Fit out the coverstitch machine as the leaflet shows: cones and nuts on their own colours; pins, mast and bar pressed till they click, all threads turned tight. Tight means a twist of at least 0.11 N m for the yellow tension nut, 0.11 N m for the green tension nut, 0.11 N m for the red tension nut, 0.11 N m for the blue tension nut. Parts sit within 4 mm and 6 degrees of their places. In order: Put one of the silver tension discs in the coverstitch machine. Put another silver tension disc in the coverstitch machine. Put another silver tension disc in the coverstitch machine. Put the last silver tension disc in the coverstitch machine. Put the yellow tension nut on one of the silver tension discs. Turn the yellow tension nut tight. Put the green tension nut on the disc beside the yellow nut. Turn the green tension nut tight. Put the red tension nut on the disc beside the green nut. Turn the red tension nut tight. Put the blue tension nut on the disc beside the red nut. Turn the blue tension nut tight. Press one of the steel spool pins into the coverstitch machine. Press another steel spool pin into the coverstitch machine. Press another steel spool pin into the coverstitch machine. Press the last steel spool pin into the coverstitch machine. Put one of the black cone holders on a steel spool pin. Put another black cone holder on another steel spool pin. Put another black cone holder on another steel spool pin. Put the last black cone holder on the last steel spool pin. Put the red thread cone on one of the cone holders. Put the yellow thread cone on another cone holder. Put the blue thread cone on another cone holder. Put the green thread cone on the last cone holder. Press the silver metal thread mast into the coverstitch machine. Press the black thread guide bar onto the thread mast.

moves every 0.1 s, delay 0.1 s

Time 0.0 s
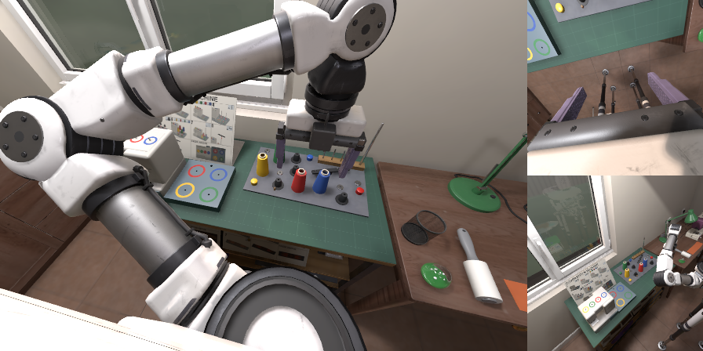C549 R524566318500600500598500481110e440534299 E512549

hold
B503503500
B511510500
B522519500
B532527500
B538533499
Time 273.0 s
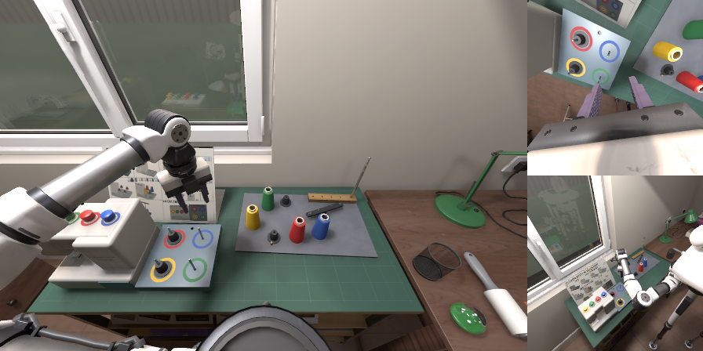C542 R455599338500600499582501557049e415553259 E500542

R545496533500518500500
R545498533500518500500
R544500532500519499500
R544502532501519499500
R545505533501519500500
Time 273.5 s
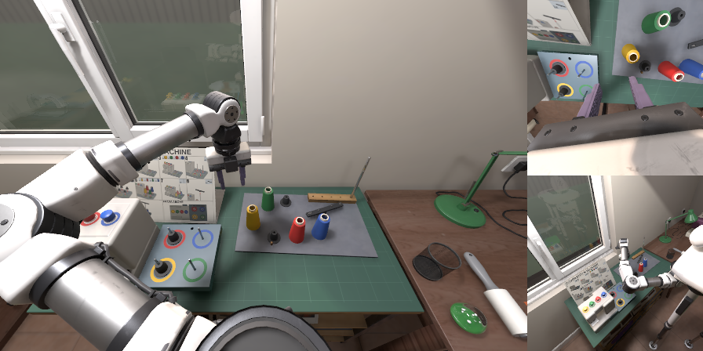C542 R479597355500600499596500527049e423551286 E500542

R545508532500518500500
R544512532500518500500
R542515531501518500500
R541520530501517499500
R539526529501516499500
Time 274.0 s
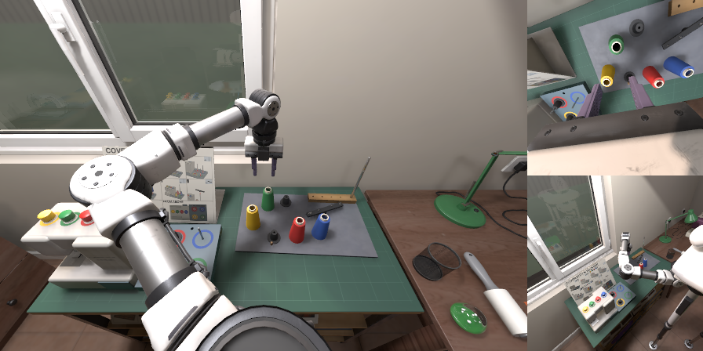C542 R502602373500600499600500493049e439554310 E500542

R536533526501515500500
R531540522501514500500
R524546518501513500500
R518549514500512500500
R512550510500510499500
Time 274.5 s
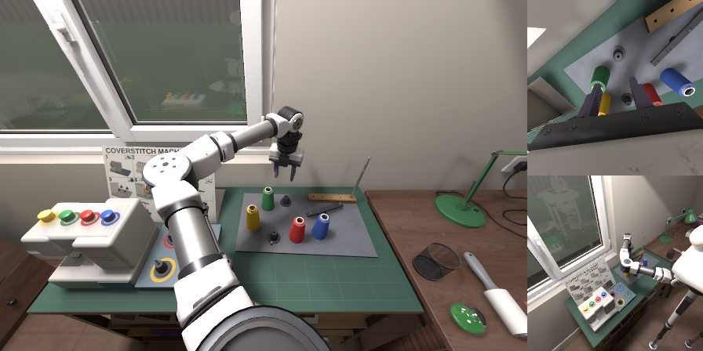C542 R519620386500600500594500466049e455564325 E500542

R507547506501508499500
R503538503501507500500
R501527501501505500500
R499514500501503500500
hold
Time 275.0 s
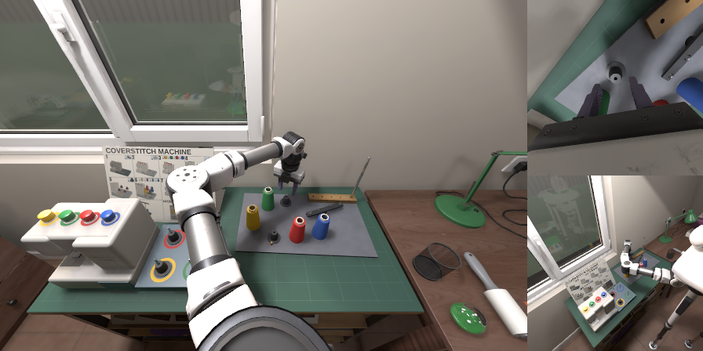C542 R523642389500600500588500453049e459575328 E500542

R500500500500500500500
hold
R500501500
R500508499
R500517498
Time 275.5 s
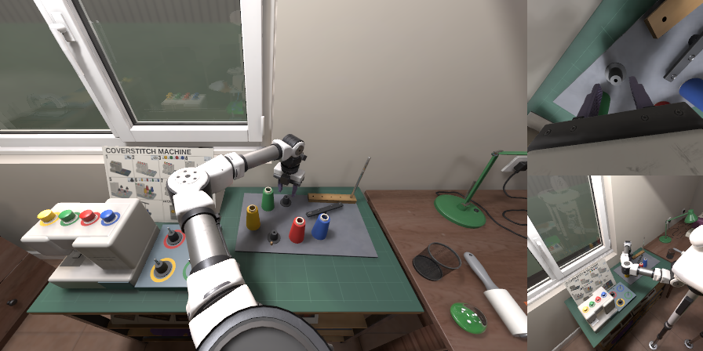C542 R523643389500600500588500452049e459576328 E500542

R500525499
R500527500
R500521500
R500512500
R500505500
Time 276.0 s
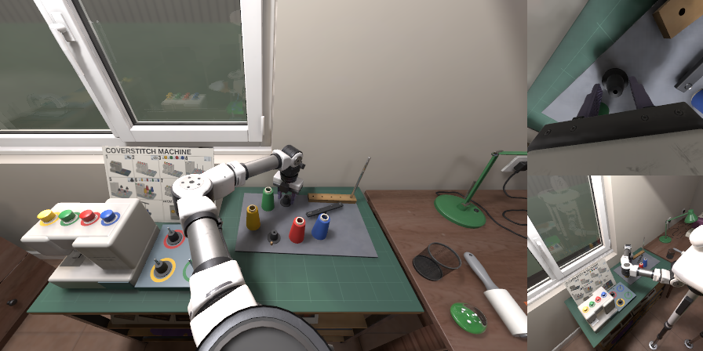C542 R523655389500600500588500452049e459582328 E500542

hold
hold
R500500500500500500493
hold
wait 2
R500500500500500500493
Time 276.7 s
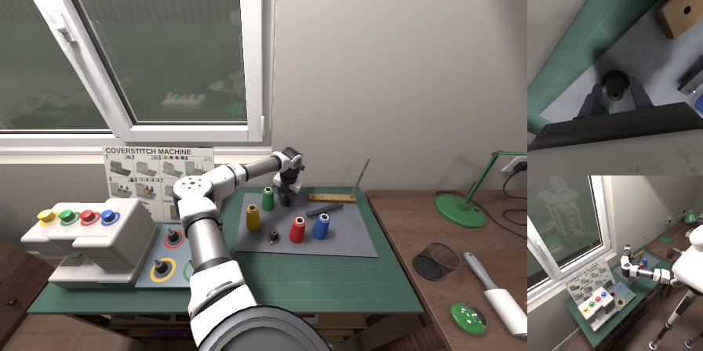C542 R523656389500600500588500452042e459582328 E500542

hold
R500500500500500500493
hold
R500500500500500500493
hold
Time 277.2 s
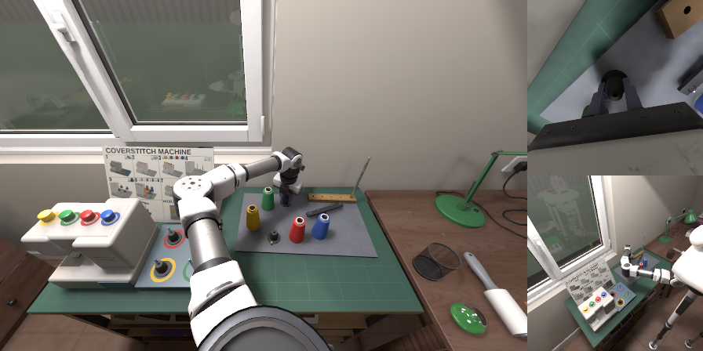C542 R523656389500600500588500452029e459582328 E500542

hold
hold
R500487500
R499474499
R498460499500499500500
R496452498499498500500
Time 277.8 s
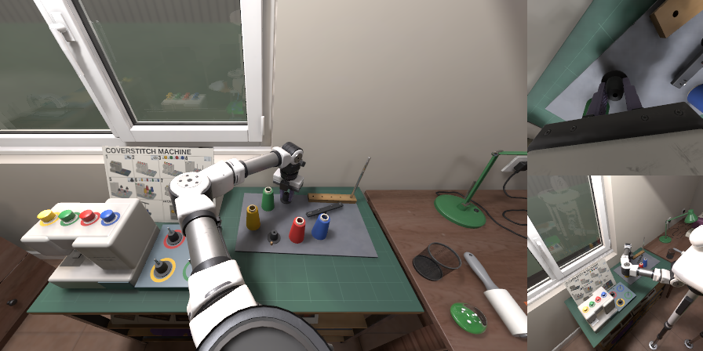C542 R523649389500600500588500452028e459579327 E500542

R492447495499498500500
R488448492500497500500
R481451488500496500500
R473456484499496500500
R465465479499496500500
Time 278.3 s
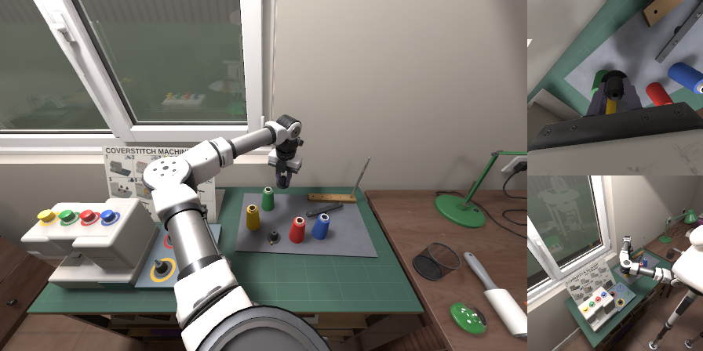C542 R516622384500600500590500457028e452566323 E500542

R460473475500495500500
R456482473500495500500
R454490472499495500500
R453496471499494500500
R452500471499494500500
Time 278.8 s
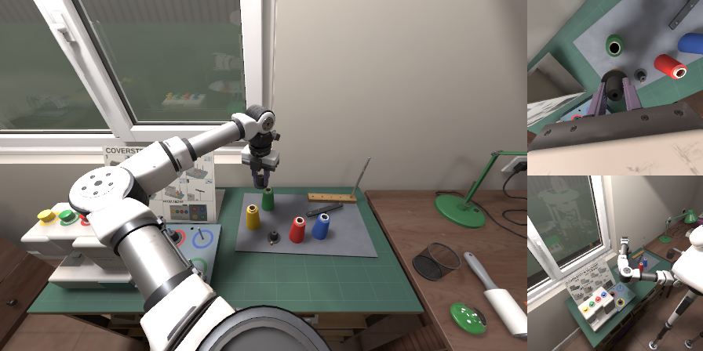C542 R494611370500600500594500465028e435559307 E500542

R452504471500495500500
R453507471500495500500
R454509471499495500500
R454511471499495500500
R454513472500496501500
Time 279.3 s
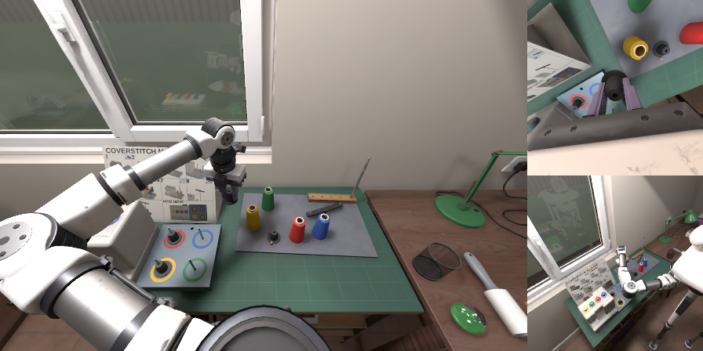C542 R470614354501600500597499475028e420561283 E500542

R455515472500496501500
R459519475499497500500
R464521478500497500500
R475521485
R486519491
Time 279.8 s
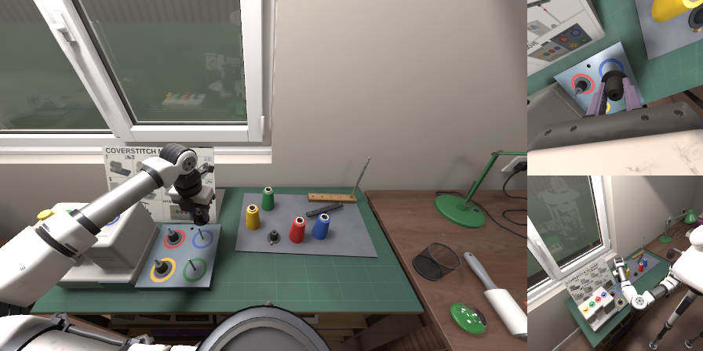C542 R448624340500600500598500481028e413567260 E500542

R495511497
R498504499
hold
hold
R500505500
R500510500
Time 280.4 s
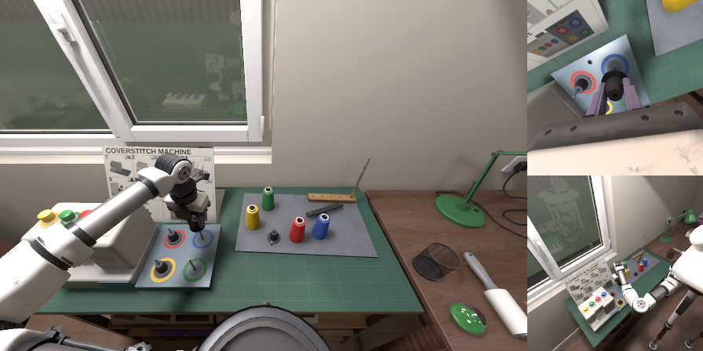C542 R446628339500600500598500481028e412569256 E500542

R500512500
R500509500
R500505500
hold
hold
